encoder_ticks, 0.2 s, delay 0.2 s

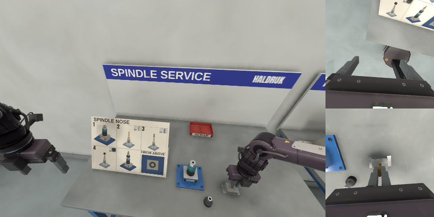R joints 96 69 -124 108 -62 -7 -45, 397 -348 71, 0 0 -100, -15 -99 0, 8. L joints 0 131 0 127 -63 32 135, 362 362 314, 0 0 -100, 0 -100 0, 110. Torso joints 839. Base. Camera 142 -3 714, 80 -3 -60, -3 -100 0
3140,2836,632,3274,1348,1974,1538,8,2050,3539,2051,3490,1334,2413,3581,110,839,0,0,2048

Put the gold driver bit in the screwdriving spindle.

3152,2844,638,3284,1331,1977,1541,0,2051,3539,2050,3490,1334,2413,3581,110,839,0,0,2048
